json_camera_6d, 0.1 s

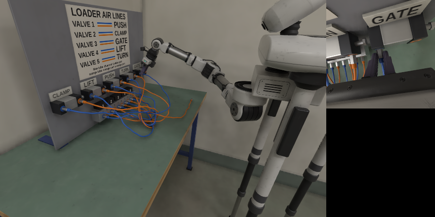R -140 -244 1163, -48 69 55, 39 -39 83, 14. Base. Camera 503, 2 -90 -44
{"arm": {"position": [-0.140, -0.244, 1.163], "rotation": [-0.787, -0.612, 0.078, 0.387, -0.392, 0.835], "gripper": 0.014}, "base": [0.000, 0.000, 0.000]}

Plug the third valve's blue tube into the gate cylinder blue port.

{"arm": {"position": [-0.138, -0.244, 1.162], "rotation": [-0.789, -0.608, 0.081, 0.387, -0.392, 0.835], "gripper": 0.029}, "base": [0.000, 0.000, 0.000]}
